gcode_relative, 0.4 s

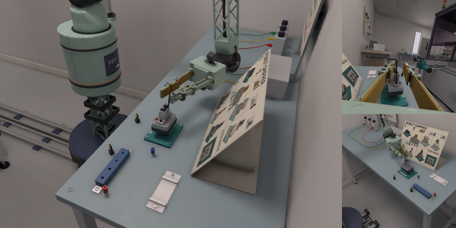R 637 -367 147, -32 -95 -1, -95 32 0, 34. Camera 928 -1038 629, -31 73 -61, 91 41 2

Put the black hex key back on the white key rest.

G91 G1 X0.6 Y-1.2 Z-0.6 A0.2 B-0.2 C0.4 S0.0
